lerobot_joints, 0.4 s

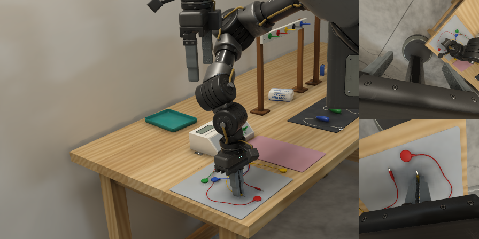R joints 65 21 -115 101 -59 -25 17, 357 -144 13, -7 4 -100, 50 87 0, 4. L joints 135 7 -115 125 -50 27 -152, 382 63 427, 0 0 -100, 0 -100 0, 110. Torso joints 884. Camera 127 1011 713, 29 -88 -38, -96 -28 -8
{"right_j1.pos": 65.1, "right_j2.pos": 20.6, "right_j3.pos": -114.7, "right_j4.pos": 101.5, "right_j5.pos": -59.2, "right_j6.pos": -24.8, "right_j7.pos": 17.4, "right_grip.pos": 4, "left_j1.pos": 134.9, "left_j2.pos": 7.1, "left_j3.pos": -114.9, "left_j4.pos": 124.7, "left_j5.pos": -49.5, "left_j6.pos": 26.8, "left_j7.pos": -152.5, "left_grip.pos": 100, "t1.pos": 884.3}

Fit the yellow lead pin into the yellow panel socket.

{"right_j1.pos": 65.6, "right_j2.pos": 20.9, "right_j3.pos": -114.5, "right_j4.pos": 102.5, "right_j5.pos": -59.9, "right_j6.pos": -24.7, "right_j7.pos": 18.3, "right_grip.pos": 0, "left_j1.pos": 134.9, "left_j2.pos": 7.0, "left_j3.pos": -114.9, "left_j4.pos": 124.7, "left_j5.pos": -49.5, "left_j6.pos": 26.8, "left_j7.pos": -152.4, "left_grip.pos": 100, "t1.pos": 884.2}
